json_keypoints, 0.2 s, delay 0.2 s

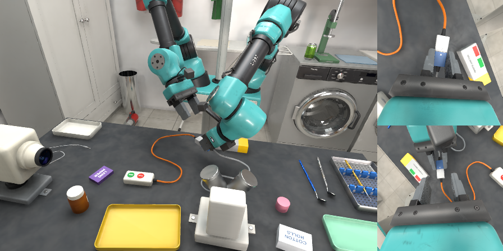R 628 -21 157, 36 61 -71, 86 -51 0, 46. L 663 46 71, -35 -52 -78, -84 55 1, 24. Camera 1246 114 503, -82 -19 -53, -24 97 2
{"right": {"points": [584.9, -94.3, 241.8, 599.5, -4.7, 156.8, 655.9, -38.1, 156.6]}, "left": {"points": [705.3, 109.0, 164.3, 644.7, 58.1, 71.3, 682.0, 33.9, 71.0]}}

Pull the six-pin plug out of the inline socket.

{"right": {"points": [585.1, -94.5, 242.1, 599.8, -4.9, 157.0, 656.2, -38.3, 156.8]}, "left": {"points": [708.4, 120.9, 199.4, 655.2, 52.3, 115.9, 672.4, 42.1, 115.8]}}
